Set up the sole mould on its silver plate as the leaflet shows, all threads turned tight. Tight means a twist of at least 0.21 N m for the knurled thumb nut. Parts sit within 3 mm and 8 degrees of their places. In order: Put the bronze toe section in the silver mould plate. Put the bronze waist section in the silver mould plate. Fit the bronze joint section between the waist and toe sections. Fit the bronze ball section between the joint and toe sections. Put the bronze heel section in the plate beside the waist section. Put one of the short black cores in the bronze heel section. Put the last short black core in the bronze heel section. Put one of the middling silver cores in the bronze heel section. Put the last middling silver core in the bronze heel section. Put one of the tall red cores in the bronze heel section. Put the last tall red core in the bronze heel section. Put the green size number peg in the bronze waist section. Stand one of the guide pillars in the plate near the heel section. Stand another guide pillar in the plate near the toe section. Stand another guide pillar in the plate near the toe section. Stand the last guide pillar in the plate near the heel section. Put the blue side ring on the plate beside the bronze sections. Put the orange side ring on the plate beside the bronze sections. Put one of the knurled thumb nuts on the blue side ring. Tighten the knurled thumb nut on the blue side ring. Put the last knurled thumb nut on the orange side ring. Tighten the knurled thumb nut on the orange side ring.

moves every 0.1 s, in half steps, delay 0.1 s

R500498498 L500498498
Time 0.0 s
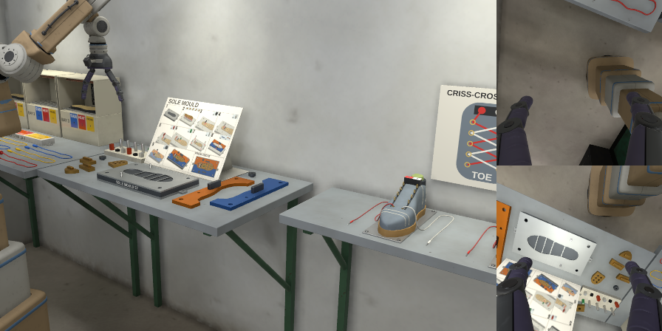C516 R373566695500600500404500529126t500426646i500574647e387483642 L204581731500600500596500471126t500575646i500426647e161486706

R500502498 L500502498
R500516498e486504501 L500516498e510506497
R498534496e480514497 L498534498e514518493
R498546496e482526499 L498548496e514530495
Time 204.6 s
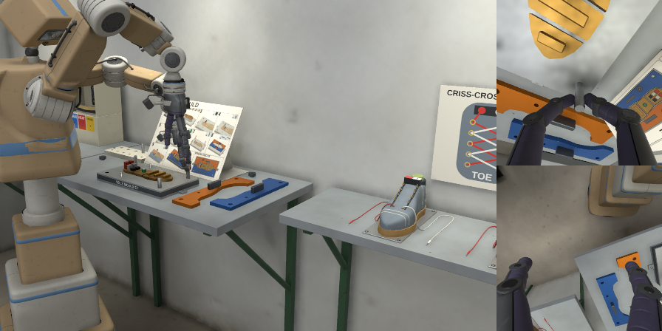C516 R451585591500600500453500588126t500426646i500574647e419496547 L445631697520598494514503599009t500514646i500488646e380546714

L496504502
L496512502
L494514500
L494512500
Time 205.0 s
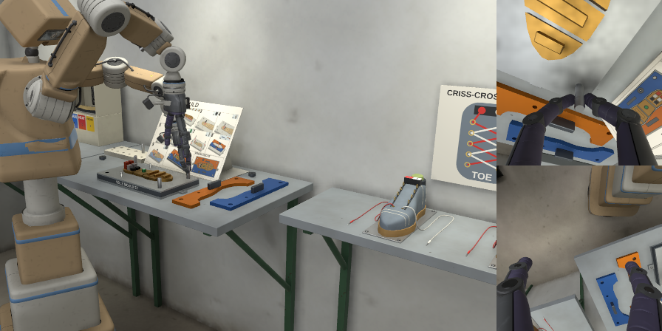C516 R451585591500600500453500588126t500426646i500574647e419496547 L445633697520598494513503599009t500514646i500488646e380547714

L496510500
L496508500
hold
hold
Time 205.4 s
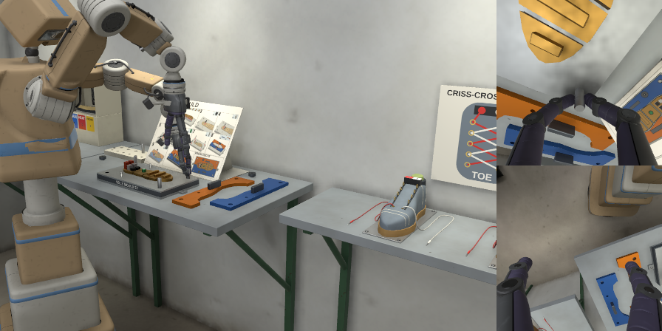C516 R451585591500600500453500588126t500426646i500574647e419496547 L445636697520598494514503599009t500514646i500488646e381549714

hold
Lt500496499i500506498
Lt500499500i500501500
Lt500502500i500498500
Lt500504500i500496500
Lt500508500i500492500
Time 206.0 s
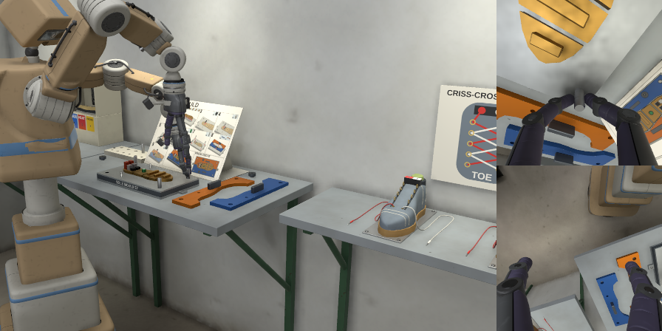C516 R451585591500600500453500588126t500426646i500574647e419496547 L445636697520598494514503599013t500516646i500486647e381549714

Li500493500
Lt500504500
Li500498500
hold
hold
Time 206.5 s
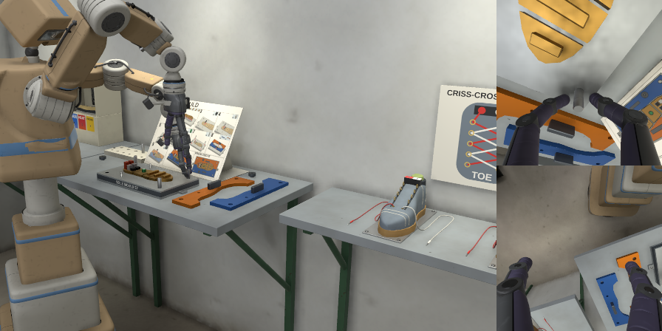C516 R451585591500600500453500588126t500426646i500574647e419496547 L445636697520598494514503599026t500522646i500479647e381549714

L496488500
L494470500
L479452509500498502500
L454440525500494506500
L431444541501496510500
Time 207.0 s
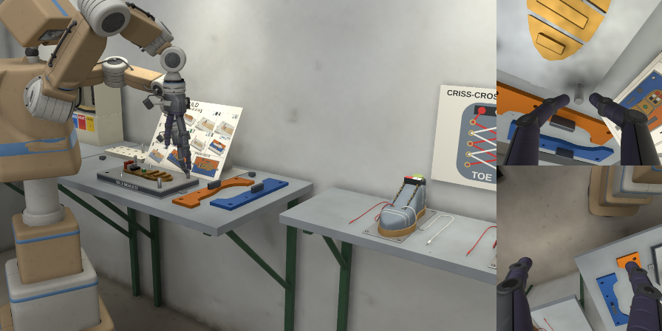C516 R451585591500600500453500588126t500426646i500574647e419496547 L443629698519598495512503599026t500522646i500479647e378543719

L418460556503502514500
L412472564503510516500e462462561
L412476568503516516500e458456555
L415478574503520516500e453462553
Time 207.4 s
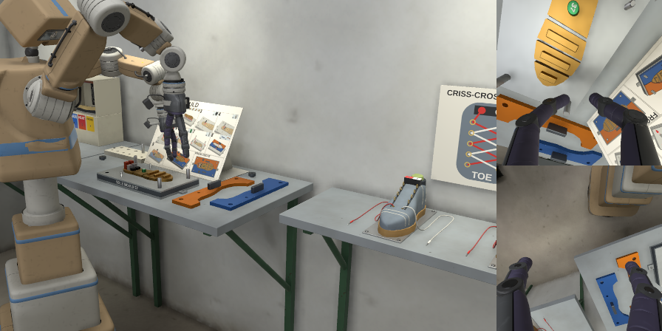C516 R451585591500600500453500588126t500426646i500574647e419495547 L428622708512599496514502599026t500522646i500479647e372538730

L419480580503526516500e455466545
L423478583505530514500e456464537
L430478587505532514500e458466531
L434482591505532512500
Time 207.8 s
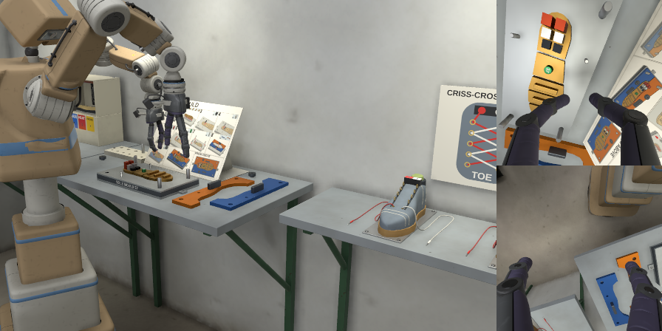C516 R451585591500600500453500588126t500426646i500574647e419495547 L412617724502600498531501595026t500522646i500479647e361529741

L440484592507534512500
L444486594507536512500
L449486600509536509500
L453490601509536507500
